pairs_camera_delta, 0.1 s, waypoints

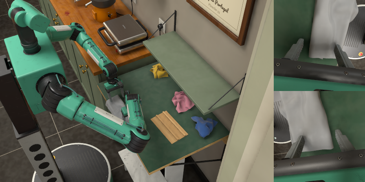R -40 156 1900, -7 51 86, 89 -35 28, 75. L -129 43 2011, 17 83 53, -89 36 -28, 75. Base. Camera 1504, -5 -69 -72

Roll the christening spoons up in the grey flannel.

R: position x=+0 y=+5 z=+6 rotation rx=-0.2 ry=+0.0 rz=+0.0 | L: position x=+0 y=+5 z=+5 rotation rx=+0.0 ry=+0.0 rz=-0.1 | base forward=+0 left=+0 turn_left=+0.0
